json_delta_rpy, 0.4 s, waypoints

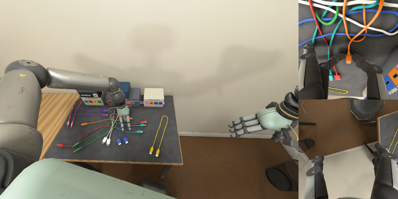R 424 -330 275, 0 0 -100, 0 100 0, 126, tips 0 -75 145, 23 74 147, 0 74 147, -23 74 147. L 510 277 20, 4 -11 -99, 96 29 1, 14, tips 0 18 144, 23 -91 139, 0 -13 145, -23 -89 139. Base. Camera 131 20 700, 64 17 -75, 25 -97 0

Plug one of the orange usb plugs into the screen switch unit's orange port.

{"right": {"position": {"x": -0.2, "y": 0.1, "z": 0.1}, "index": {"index_x": 0.0, "index_y": -0.1, "index_z": 0.0}, "middle": {"middle_x": 0.0, "middle_y": -0.1, "middle_z": 0.0}, "ring": {"ring_x": 0.0, "ring_y": -0.1, "ring_z": 0.0}}, "left": {"position": {"x": -0.3, "y": 0.4, "z": 15.9}, "grip": 0.23, "thumb": {"thumb_x": 0.0, "thumb_y": 7.0, "thumb_z": 1.0}, "index": {"index_x": 0.0, "index_y": -11.6, "index_z": -9.4}, "middle": {"middle_x": 0.0, "middle_y": -9.3, "middle_z": 0.8}, "ring": {"ring_x": 0.0, "ring_y": -12.5, "ring_z": -9.4}}, "base": {"forward": -0.1, "left": 0.0, "turn_left": 0.0}}
